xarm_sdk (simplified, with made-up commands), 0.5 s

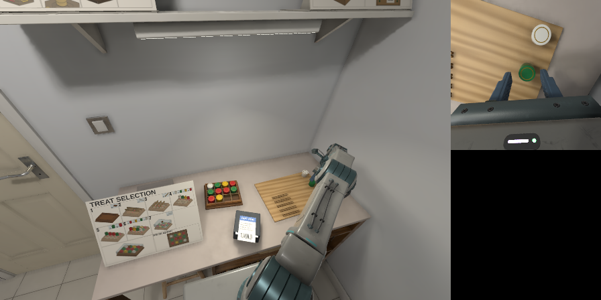R 534 -543 83, 16 6 -98, 41 -91 1, 50. Base. Head -14 40. Camera 6 129 856, 74 -19 -64, -24 -97 0
arm.set_servo_cartesian([534.5, -542.8, 83.0, 179.6, -10.0, 24.3])
arm.set_gripper_position(384)
base.move(0.0, 0.0, 0.0)
head.move(-14.0, 40.0)

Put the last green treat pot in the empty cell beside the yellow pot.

arm.set_servo_cartesian([530.6, -546.9, 55.6, 179.5, -10.0, 24.2])
